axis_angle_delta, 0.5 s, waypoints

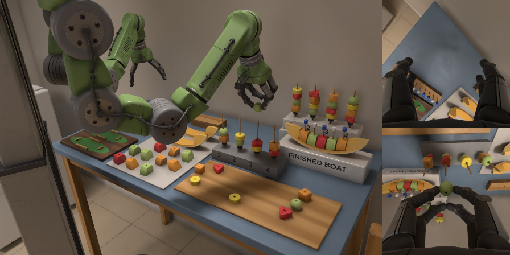R 554 -131 221, 34 19 -92, -49 87 0, 21, tips 19 -18 146, 18 19 146, -18 6 142, -18 -7 142. L 363 479 175, 15 14 -98, 94 -31 10, 126, tips 18 74 147, 18 -74 147, -18 -74 147, -18 74 147. Base. Camera 37 -910 583, 31 85 -43, 92 -38 -8

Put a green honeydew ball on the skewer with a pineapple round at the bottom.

right position: 0.0 0.0 -4.8; gripper: 0.6; thumb: 0.0 1.1 -0.4; index: 0.0 -1.6 -0.6; middle: 0.0 -0.3 -0.1; ring: 0.0 0.3 -0.1
left position: 0.0 0.0 0.0
base: 0.0 0.0 0.0
